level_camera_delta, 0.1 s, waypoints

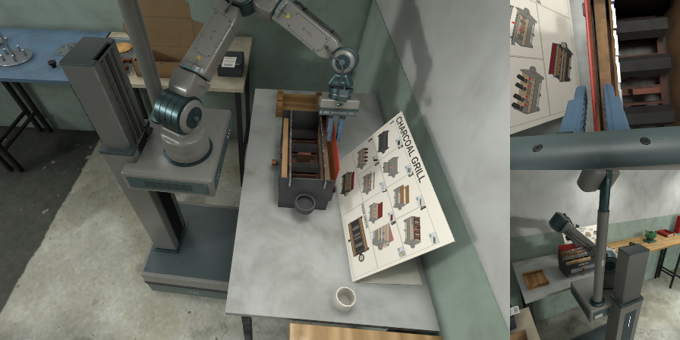R 240 667 680, -3 91 -42, -100 0 8, 17. Base. Camera 857, 0 77 64, 100 0 0

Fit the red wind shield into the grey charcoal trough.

R500499500500500499501 B500500500
